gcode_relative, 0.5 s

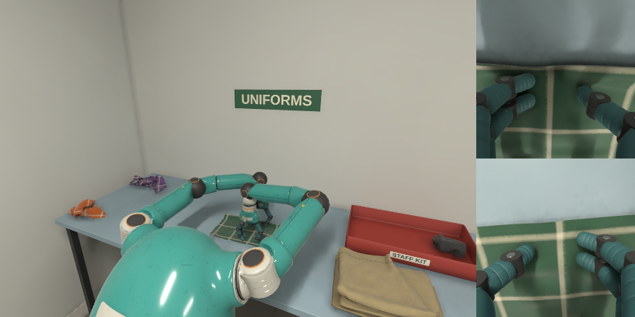R 475 -33 19, 0 0 -100, -3 100 0, 43, tips 0 -31 146, 12 29 147, -12 29 146. L 610 -27 17, 0 -1 -100, 4 -100 1, 42, tips 0 30 146, 12 -29 147, -12 -29 146. Base. Camera -437 -462 735, 84 44 -32, 46 -89 -3

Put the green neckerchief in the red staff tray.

T1 G91 G1 X-0.1 Y0.4 Z-3.3 A0.0 B0.0 C0.0 S34.1
T1 M100 (thumb) 0.0 5.1 -0.9
T1 M100 (index) 0.0 -5.1 -0.4
T1 M100 (middle) 0.0 -5.0 0.0
T2 G91 G1 X-0.2 Y-0.2 Z-1.9 A0.0 B0.0 C0.0 S33.4
T2 M100 (thumb) 0.0 -5.7 0.2
T2 M100 (index) 0.0 4.7 -0.4
T2 M100 (middle) 0.0 5.5 0.1
